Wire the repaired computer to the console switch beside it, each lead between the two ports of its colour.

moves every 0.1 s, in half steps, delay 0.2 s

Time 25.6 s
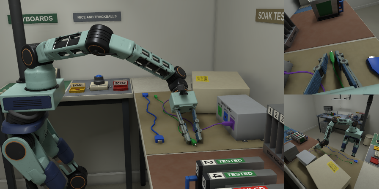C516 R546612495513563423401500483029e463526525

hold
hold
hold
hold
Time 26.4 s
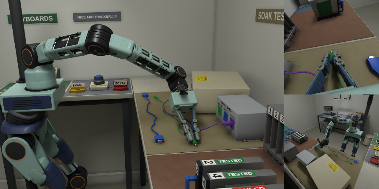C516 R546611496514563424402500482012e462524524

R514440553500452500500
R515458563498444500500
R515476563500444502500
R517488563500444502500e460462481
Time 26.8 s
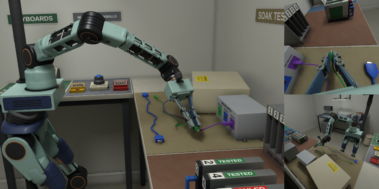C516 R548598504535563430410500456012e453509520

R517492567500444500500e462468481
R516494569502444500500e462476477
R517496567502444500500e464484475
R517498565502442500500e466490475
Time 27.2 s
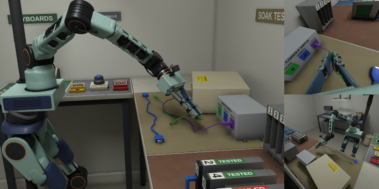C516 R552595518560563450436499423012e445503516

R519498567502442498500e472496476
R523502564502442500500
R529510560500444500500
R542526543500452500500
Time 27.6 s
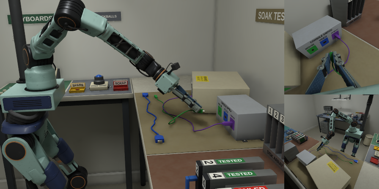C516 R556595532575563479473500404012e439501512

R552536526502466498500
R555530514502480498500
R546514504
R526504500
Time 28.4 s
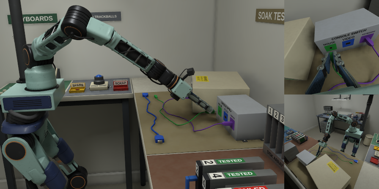C516 R570601541578562505506500400012e446509513

R508500499
R516500499
R516500501
R512500501
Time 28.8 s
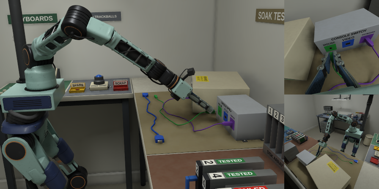C516 R571601541578562505507500400012e447509514

hold
R502500500
hold
hold
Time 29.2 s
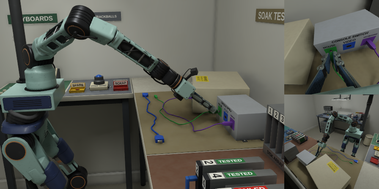C516 R573601541578562505507500400012e448509515

R504500500
R508500499
R512502499e511498513
R516502501e511500513
R520502500500502498500e511508507
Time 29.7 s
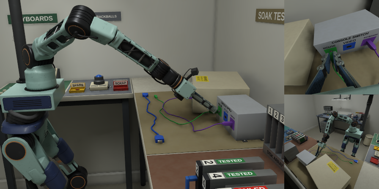C516 R574601541578563505507500400012e449509517

R526504500500502496500
R528504500
R528504500
R524504500
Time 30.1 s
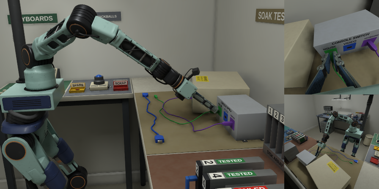C516 R576601541578562505506500400012e451509518

hold
hold
R516502501
R508500501500500498500
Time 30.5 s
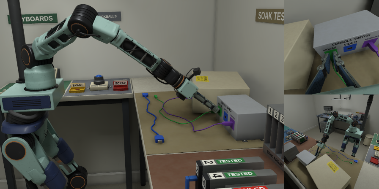C516 R576601541578563505506501400012e451508519

R504500502
R500500500
R498500500
hold
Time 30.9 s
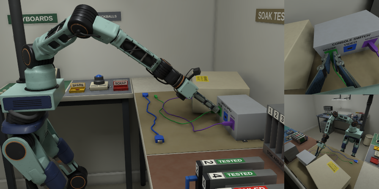C516 R576601541578562505506500400012e450509518

hold
R498500500500500500540
hold
hold
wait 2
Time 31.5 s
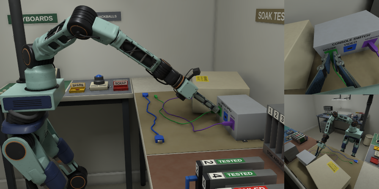C516 R576601541578562505506500400013e450509517

R500500500
hold
hold
R488490501500498500500
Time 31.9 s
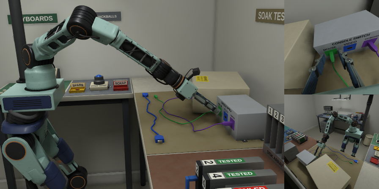C516 R575601541578562505506500400052e450509517

R468472501500494500500
R442458507500486500500
R417454519500476502500
R402462534500470502500
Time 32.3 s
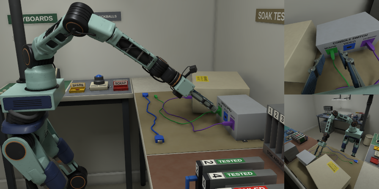C516 R569596542578562509511500401052e444504514

R396472549500466502500
R401486562500460502500
R412494575500452502500
R431500586500448502500
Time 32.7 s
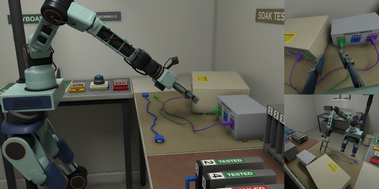C516 R547589552573563527535500406052e429494509

R449504590500446502500
R461504591500444502500
R467504591498444502500e541500531
R471506589498446502500
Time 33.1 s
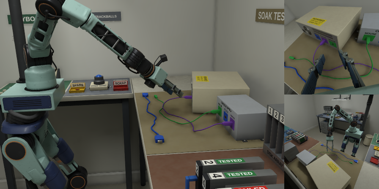C516 R535590571556564553569499427052e430491512

R473508590500446502500
R475510588500446502500
R475512588498446502500
R475514590498446500500e563544529
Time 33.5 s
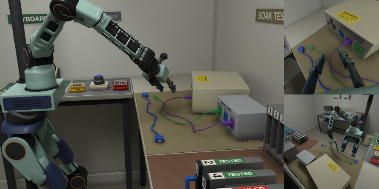C516 R529591590530565570592500461052e440494519

R475516590498446500500e562560521
R479520586498450500500e564566527
R484526582498456500500e561564535
R489530567500468500500
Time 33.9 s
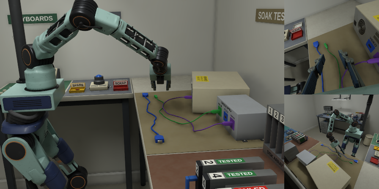C516 R524595610500566575600500500052e454506525

R496528548500480500500
R500520528500490500500
hold
hold
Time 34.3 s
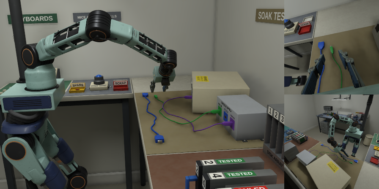C516 R523601621486567573598501518052e463514532

hold
hold
R497508516500500498477
R495518533
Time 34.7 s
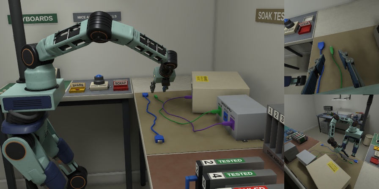C516 R523601621487566574598500518052e463515532

R489526543
R490530545
R493532539
R494530529
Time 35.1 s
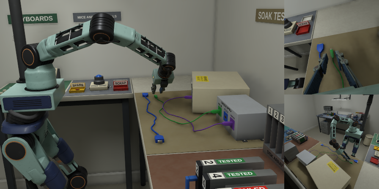C516 R521606629487567573598500518029e466517536

R497526516
R499520508502500500500
R500512502
hold
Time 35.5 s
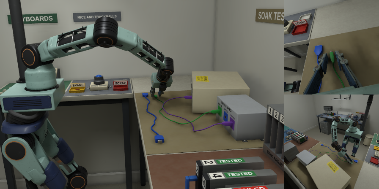C516 R521612634487566574598500518029e468521538

hold
hold
R500500500500500500471
hold
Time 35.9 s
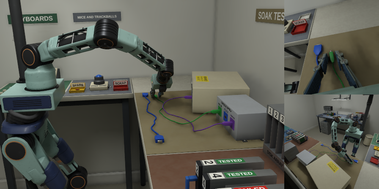C516 R521612634487566574598500518029e468521538

hold
hold
hold
hold
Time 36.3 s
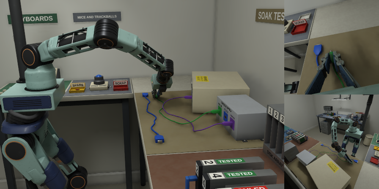C516 R521612634487566574598500518012e468521538

R500494500500502500500
R502470494500510500500
R505446486500518500500
R510438471500534500500
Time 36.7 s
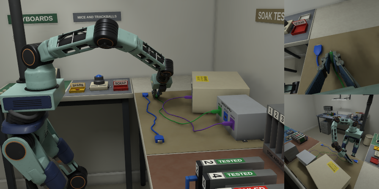C516 R521610634489566574599500515012e467519536

R513446459500548500500
R514460449500554500500
R516474447500556502500
R518486446500556502500
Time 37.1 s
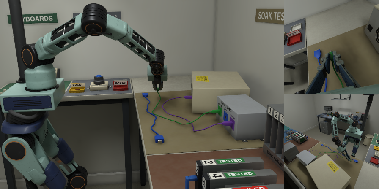C516 R523598625513566574599499483012e455504528

R516492447500556500500
R516496445500556500500
R516496445500554500500
R518498444500556500500
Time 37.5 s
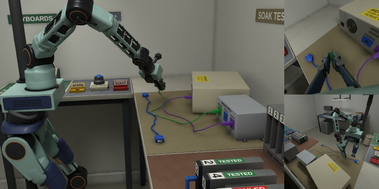C516 R527596613542566562583500444012e445496523

R518498446498556500500
R518498444498556500500
R517496442498556500500
R518498444500556500500
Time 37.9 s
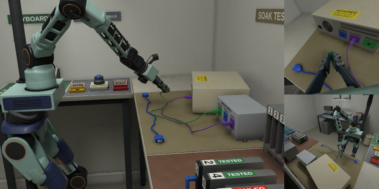C516 R530595601564566539552500415012e442491524

R520500444500558500500e515488537
R522506446498558500500e526494544
R528510450498556500500e535508541
R543524460498548498500e552542522
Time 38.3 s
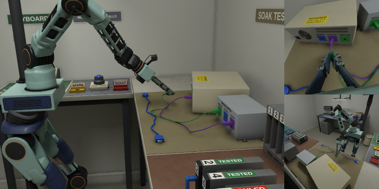C516 R534595589574566510513501401012e444488530

R552536472500538500500e560574499
R551528484500522500500e547572488
R541512491500510500500e525544492
R524502498500502498500
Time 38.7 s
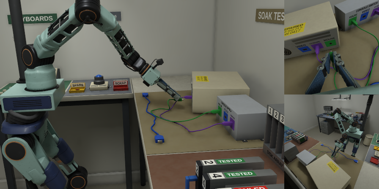C516 R544601582574566488484500401012e455500532

R508500501
hold
hold
hold
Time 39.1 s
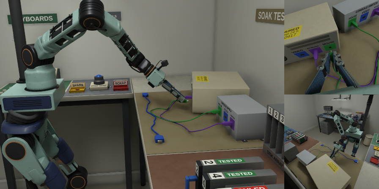C516 R547601582574566487483500401012e456503531

R510500499
R518500497500502500500
R518500497
R514500499
hold
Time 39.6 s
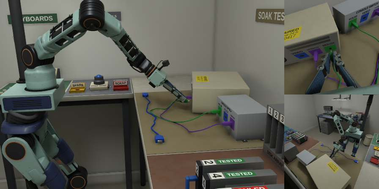C516 R549601582574566487482500402012e457503532

hold
R500498498
hold
hold
